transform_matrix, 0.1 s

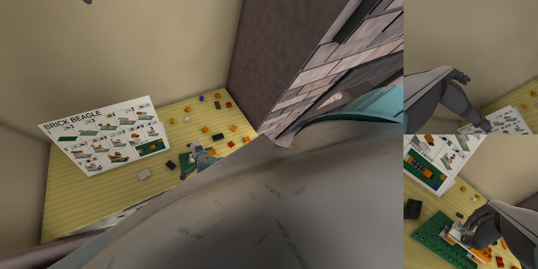R 298 -126 796, 8 -1 -100, 94 -33 8, 19, tips 16 28 124, 24 60 124, 7 63 124. L 541 -30 1323, 0 0 -100, -100 0 0, 96, tips 15 12 123, 21 -106 124, 4 -106 125. Base. Camera 98 -33 1417, 40 -25 -88, -53 -85 0
right matrix: 0.332 0.940 0.080 0.298 0.943 -0.333 -0.007 -0.126 0.020 0.078 -0.997 0.796; gripper: 0.019; thumb: 0.016 0.028 0.124; index: 0.024 0.060 0.124; middle: 0.007 0.063 0.124
left matrix: 0.000 -1.000 0.001 0.541 -1.000 0.000 -0.003 -0.030 0.003 -0.001 -1.000 1.323; gripper: 0.096; thumb: 0.015 0.012 0.123; index: 0.021 -0.106 0.124; middle: 0.004 -0.106 0.125
base: 0.000 0.000 0.000

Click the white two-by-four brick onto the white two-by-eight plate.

right matrix: 0.341 0.938 0.064 0.297 0.940 -0.340 -0.020 -0.132 0.003 0.067 -0.998 0.781; gripper: 0.004; thumb: 0.017 0.044 0.119; index: 0.023 0.056 0.123; middle: 0.006 0.055 0.122
left matrix: 0.000 -1.000 0.000 0.542 -1.000 0.000 -0.002 -0.031 0.002 0.000 -1.000 1.323
